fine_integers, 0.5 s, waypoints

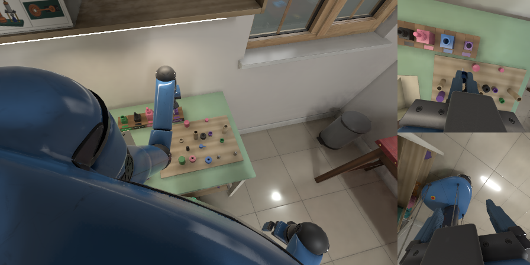R 230 -235 131, 0 0 -100, -8 -100 0, 94. L 516 441 215, 14 13 -98, 67 -74 0, 11. Base. Head 30 59. Camera 88 34 891, 44 26 -86, 50 -87 0
22982,-23541,13140,31359,-1331,-19,9400,51586,44051,21511,-28556,-10973,-2802,1080,0,0,0,5251,10363

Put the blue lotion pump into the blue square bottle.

22970,-23530,13143,31354,-1330,-25,9400,52601,54072,19597,-28535,-10965,-2913,687,2,-2,2,5244,10363
